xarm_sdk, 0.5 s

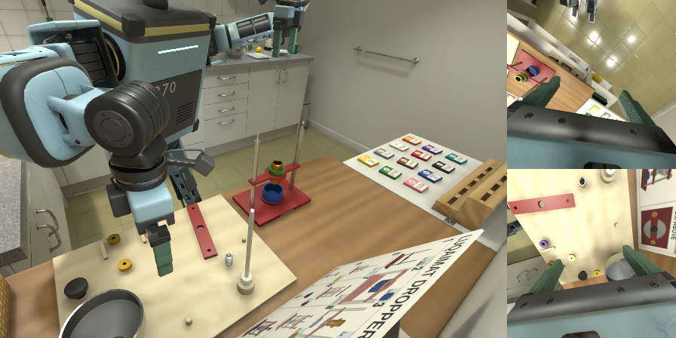R 472 -461 155, -1 -1 -100, 87 -49 -1, 110. L 389 190 349, 0 0 -100, 0 100 0, 110. Base. Camera 730 -638 488, -37 74 -56, 87 49 6
right.set_servo_cartesian([472.3, -460.7, 154.5, -179.6, 1.0, 60.8])
right.set_gripper_position(850)
left.set_servo_cartesian([389.5, 190.2, 349.2, -179.9, 0.1, -179.9])
left.set_gripper_position(850)
base.move(0.0, 0.0, 0.0)

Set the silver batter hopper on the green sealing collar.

right.set_servo_cartesian([483.3, -563.0, 138.4, -179.5, 0.3, 64.8])
left.set_servo_cartesian([389.3, 190.2, 349.4, -180.0, 0.1, -179.9])
